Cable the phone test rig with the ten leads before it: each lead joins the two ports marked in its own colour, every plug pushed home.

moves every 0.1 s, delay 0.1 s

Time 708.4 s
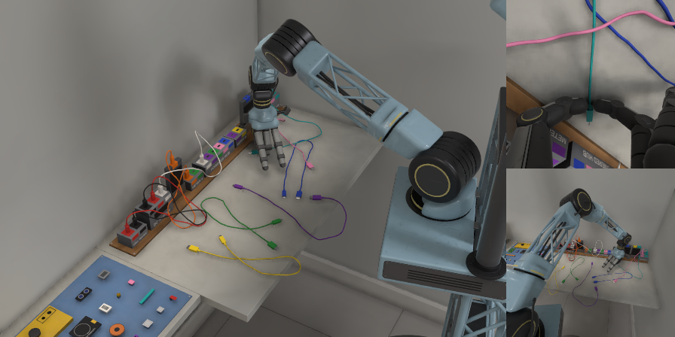C537 R504867748500599490532490406006t500484658i530625657m500514660r470625657e523724668

Rt500504500m500495500
Rt500504500m500495500
Rt500504500
Rt500503498i500499501m500494497r500499501
Ri500497502r500497503
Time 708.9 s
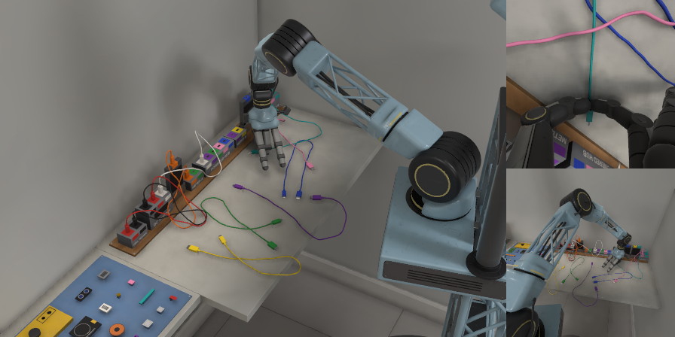C537 R504867748500599489532490406000t500488659i530625657m500509661r470625657e523724668

Ri500497503m500494497
Rt500504498i500496503m500493497r500497503
Rt500504497i500495504m500493496
R500497500t500505497i500497502m500492496r500498502
R500494500m500492495
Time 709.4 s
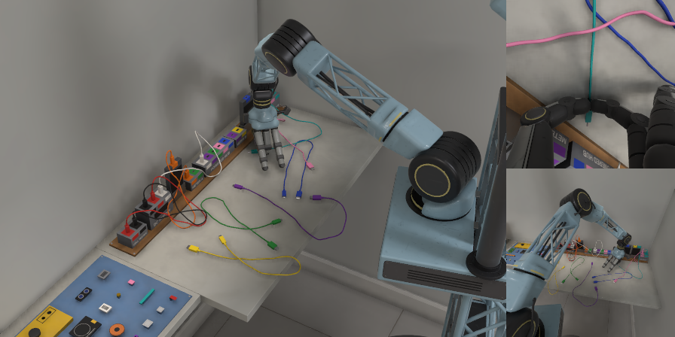C537 R504867748500599489532490406000t500488658i530614666m500508660r470621660e523723668

R501492499t500506497i500505496m500491495r500498502
R501490499t500506496i500505496m500490494
R500487500
R500483500t500507495i500503498m500489493r500499500
R500481500
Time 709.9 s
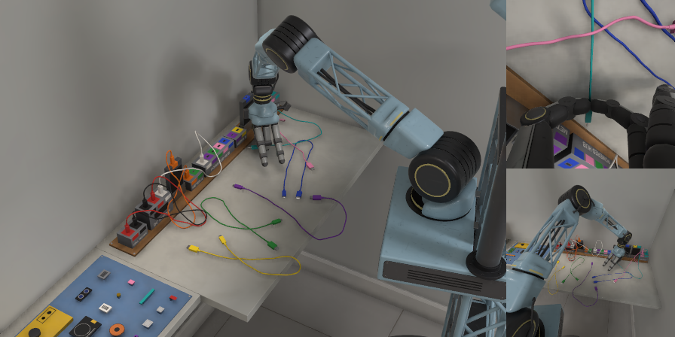C537 R504861748500599490532490406000t500488658i530616665m500508660r470618663e524719667

R501479500t500508495m500487492r500498502
R501481500r500494504
R501484500t500509494i500499500m500486491
R500490500i500499501m500485491r500497502
Rt500510494i500497502m500484490r500498502
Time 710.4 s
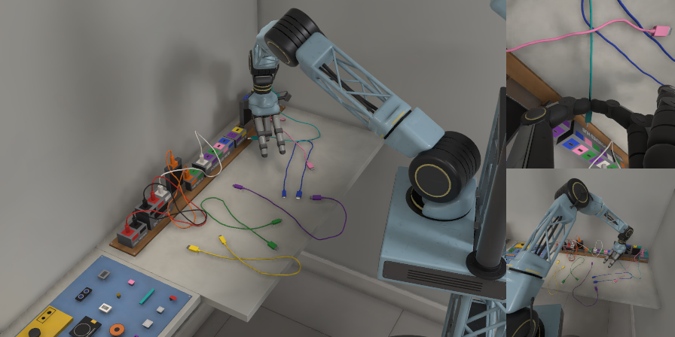C537 R504852748500599490532490406000t500488658i530617664m500508660r470612667e525714664

Ri500495503r500498502
R499500500t500511493i500498502m500483489r500497502
Ri500496503m500482489r500499500
hold
Rt500512492i500498501m500481487r500498501
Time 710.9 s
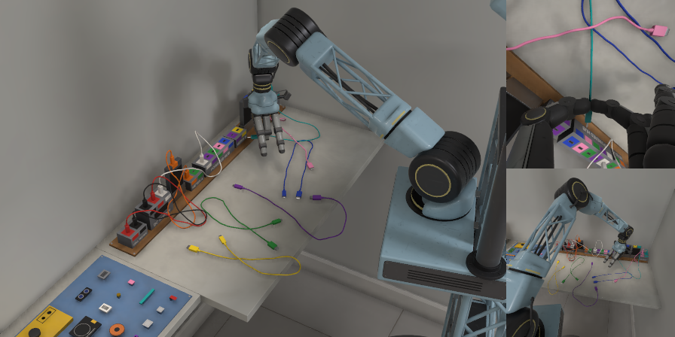C537 R504852748500599490532490406000t500488658i530611668m500508661r470610668e525714664

hold
Rt500513491i500499501m500479486r500497502
Rt500514491i500496502r500497502
R501498500i500497502m500478485
R503488501500497500500
R506477504500492501500t500515490i500497501m500477484r500498501
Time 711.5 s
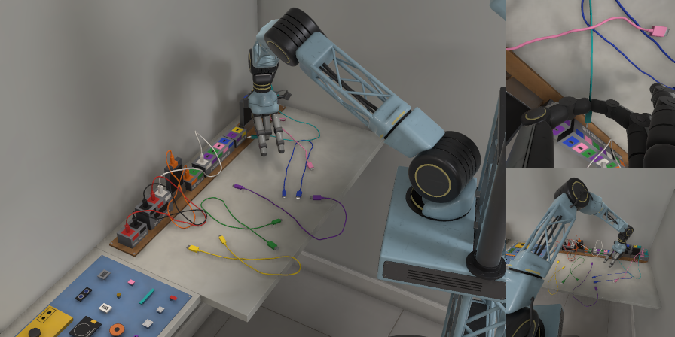C537 R504850749500599489534490406000t500488658i530608670m500508661r470606671e525713664

R510468509501481502500i500497501m500476483r500498501
R513465513501470503500t500516489i500497502m500475482r500498501
R512467514500465504500i500498501r500498501
R511471515500463504500t500517489i500497502m500474481r500498501
R510474517502463504500
